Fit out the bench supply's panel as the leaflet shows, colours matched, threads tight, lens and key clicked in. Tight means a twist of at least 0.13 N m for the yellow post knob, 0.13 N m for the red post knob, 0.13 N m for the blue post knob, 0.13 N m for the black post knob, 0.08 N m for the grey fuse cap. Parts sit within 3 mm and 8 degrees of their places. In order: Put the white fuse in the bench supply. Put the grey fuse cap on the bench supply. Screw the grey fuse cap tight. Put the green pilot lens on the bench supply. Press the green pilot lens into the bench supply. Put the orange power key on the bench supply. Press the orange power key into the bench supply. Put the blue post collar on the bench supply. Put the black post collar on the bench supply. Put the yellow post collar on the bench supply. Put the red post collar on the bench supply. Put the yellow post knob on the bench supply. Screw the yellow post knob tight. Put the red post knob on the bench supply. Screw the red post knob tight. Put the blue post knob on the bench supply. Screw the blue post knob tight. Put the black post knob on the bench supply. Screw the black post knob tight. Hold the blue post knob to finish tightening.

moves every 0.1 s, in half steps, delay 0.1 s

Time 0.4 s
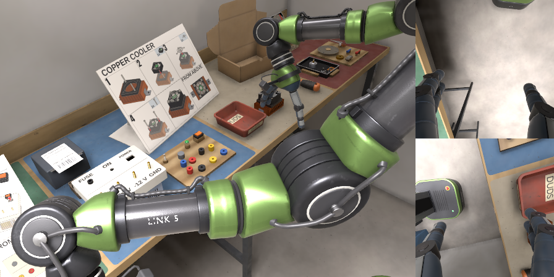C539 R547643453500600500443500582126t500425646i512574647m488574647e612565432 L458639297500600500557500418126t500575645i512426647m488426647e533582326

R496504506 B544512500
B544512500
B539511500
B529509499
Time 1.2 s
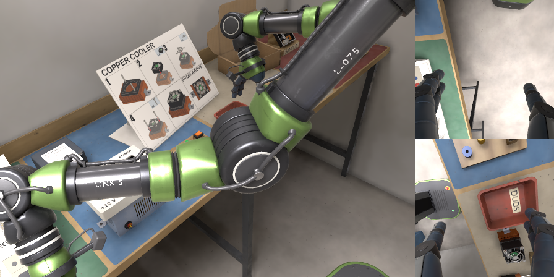C539 R527644469500600500443500582126t500425646i512574647m488574647e594566447 L438640313500600500557500418126t500575645i512426647m488426647e514583342

hold
hold
hold
hold
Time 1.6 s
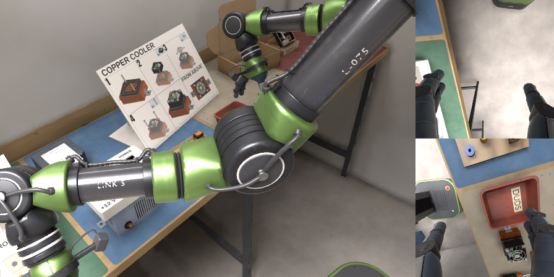C539 R528644469500600500443500582126t500425646i512574647m488574647e593565447 L438640313500600500557500418126t500575645i512426647m488426647e513582342

hold
hold
hold
hold
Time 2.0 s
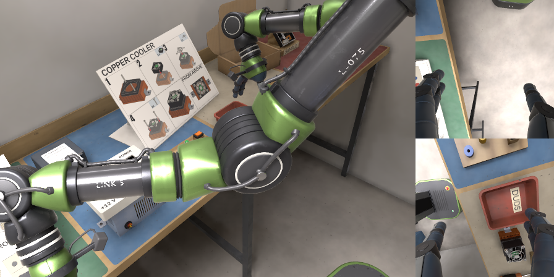C539 R528644469500600500443500582126t500425646i512574647m488574647e593565447 L438640313500600500557500418126t500575645i512426647m488426647e514582342

hold
R501500502501500502500 L503498501503500501500t500499500i500501500m500501500
R491502510505502513500 L504492499513496510500t500491500i500509500m500509500
R483502522512502525500 L507484497525494518500t500488500i500512500m500512500
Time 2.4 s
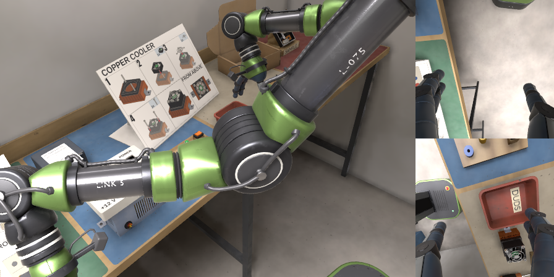C539 R527644469500600500443500582126t500425646i512574647m488574647e593565447 L438640313500600501557500418126t500574646i512427647m488427647e513582342

R489496532516504535500 L509474501531488524500t500489500i500511500m500511500
R505486539520506539500 L510468509534486525500t500489500i500511500m500511500
R527476541521510541500 L512464523532484526500t500489500i500511500m500511500
R549468543523512540500 L513468538532482526500t500489500i500511500m500511500
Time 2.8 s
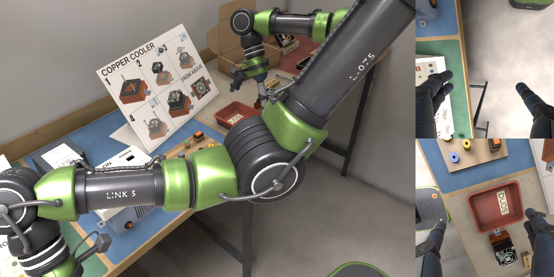C539 R526643475480597510447481583126t500425646i512574647m488574647e604577444 L439636314486597518561523424097t500558646i512443647m488443647e519586339

R577460540522514539500 L514476550530482527500t500489500i500511500m500511500
R598456534521516537500 L517484558530482527500t500489500i500511500m500511500
R614454525520518533500 L516490562526482526500t500489500i500511500m500511500
R623458515518518527500 L517494564522482523500t500489500i500511500m500511500
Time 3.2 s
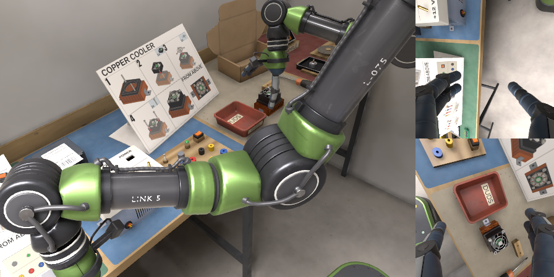C539 R535638481464591522458463583126t500425646i512574647m488574647e619588440 L440633322472592529564540434075t500546646i512455647m488455647e525589340

R625462506515516522500 L515496565518482519500t500489500i500512500m500512500
R626470497513516516500 L515498565514484514500t500488500i500512500m500512500
R627476488510516513500 L513498566511484511500t500488500i500512500m500512500
R624484480508514510500 L513500566507484508500t500487500i500513500m500513500
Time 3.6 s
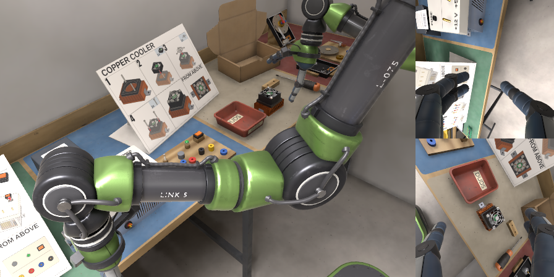C539 R557631482456583534472451583126t500425646i512574647m488574647e643599428 L442632333459585534565553446044t500531646i512470647m488470647e535594343

R606488479505512507500 L514500568505482507500t500487500i500513500m500513500
R581494482503510503500 L515498565505482507500t500495499i500504499m500504499
R551496488 L516498567505482507500t500486495i500511497m500511497
L514498568505482507500t500496499i500503499m500503499
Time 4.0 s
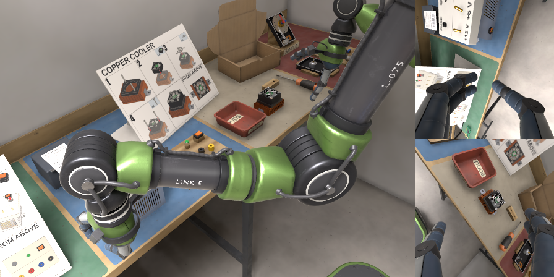C539 R571630479455581538478449583126t500425646i512574647m488574647e655601419 L444632344453582532568557454022t500519645i512480646m488480646e541597347

L514500568505482507500t500486495i500511497m500511497
R504500499500500500500 L512500568505484507500t500503502i500500501m500500501
L514498568504484505500t500496499i500504499m500504499
L513498566503482503500t500507503i500496502m500496502
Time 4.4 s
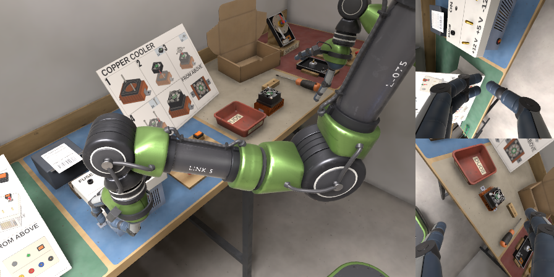C539 R572630479456581538479449583126t500425646i512574647m488574647e656601419 L445633354447580529570560461010t500513644i512486645m488486645e546598350

L516498567501482502500
L514498568501482502500
L514498568501484502500
L514498568501484502500
